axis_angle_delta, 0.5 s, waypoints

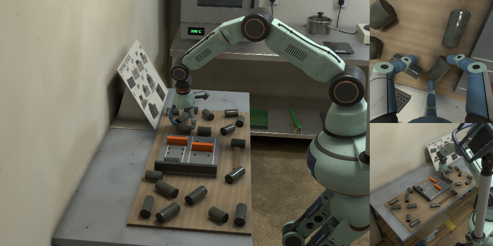R 551 -185 55, -7 -19 -98, 35 91 -21, 72, tips 0 -44 147, 37 22 146, -38 22 146. Base. Camera 374 1714 993, 9 -89 -44, -99 -10 2

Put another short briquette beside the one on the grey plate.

position: 0.0 0.0 -1.1; rotation: -0.20 -0.94 0.29 0.1; gripper: 4.2; thumb: 0.0 1.0 -0.2; index: -1.0 -0.6 -0.2; middle: 1.1 -0.6 -0.2
